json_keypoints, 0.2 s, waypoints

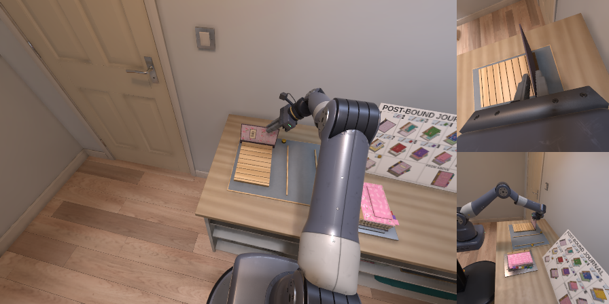R 674 132 133, -1 65 -76, 100 2 0, 15. Base. Camera 17 171 731, 62 14 -77, 22 -97 0
{"arm": {"points": [676.0, 54.4, 224.4, 656.9, 131.6, 132.8, 691.9, 132.2, 132.7]}, "base": [0.0, 0.0, 0.000]}

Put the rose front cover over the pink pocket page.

{"arm": {"points": [675.1, 53.7, 221.9, 656.3, 130.7, 130.1, 691.2, 131.2, 130.0]}, "base": [0.2, -0.4, 0.001]}
